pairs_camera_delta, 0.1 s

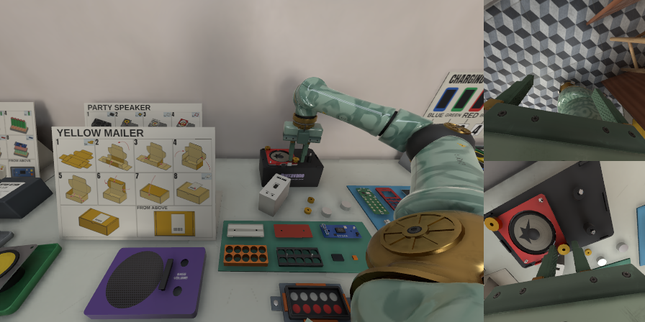R 187 -12 611, 0 82 57, 98 10 -15, 28. L -415 592 244, 0 83 56, 59 -45 67, 110. Base. Head -44 34. Camera 1268, 0 -83 -56

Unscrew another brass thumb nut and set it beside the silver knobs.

R: position x=+0 y=+0 z=+0 rotation rx=+0.0 ry=-0.9 rz=-0.6 | L: position x=+0 y=+0 z=+0 | base forward=+0 left=+0 turn_left=+0.0
